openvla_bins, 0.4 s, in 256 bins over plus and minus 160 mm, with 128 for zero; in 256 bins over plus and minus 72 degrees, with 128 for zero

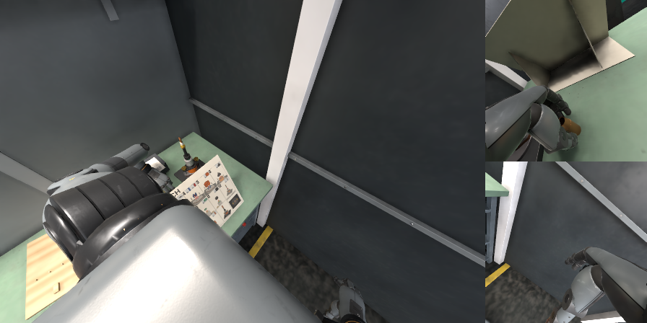R 305 459 543, -1 62 79, 64 -60 47, 96, tips 17 -13 122, 29 106 123, 6 107 125, -18 107 121. L -401 151 838, 2 62 78, -95 -23 21, 35, tips 17 -21 124, 26 -72 125, 6 -73 125, -13 -40 66. Base. Head 40 52. Camera 1594, 0 -62 -78

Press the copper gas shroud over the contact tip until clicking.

128 128 128 128 128 128 255 128 128 128 128 128 128 128 128 128 128 128 128 128 130 131 128 128 128 93 128 128 128 128 128 128 128 128 128 128 128 128 128 128 128 128 128
